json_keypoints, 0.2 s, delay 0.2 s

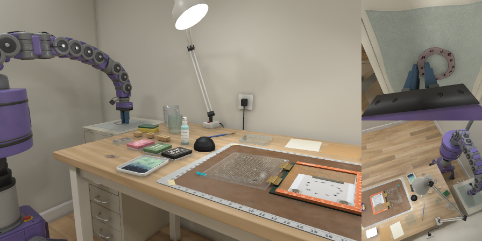R 707 -24 2, 0 0 -100, -20 98 0, 18. Base. Camera -244 -1338 311, 73 65 -19, 66 -75 -2
{"arm": {"points": [707.1, -24.2, 122.3, 710.5, -42.3, 2.2, 702.9, -5.4, 2.4]}, "base": [0.0, 0.0, 0.000]}

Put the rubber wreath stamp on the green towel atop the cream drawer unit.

{"arm": {"points": [706.9, -23.3, 112.7, 709.1, -33.1, -7.3, 704.9, -13.5, -7.3]}, "base": [-0.1, 0.0, 0.000]}
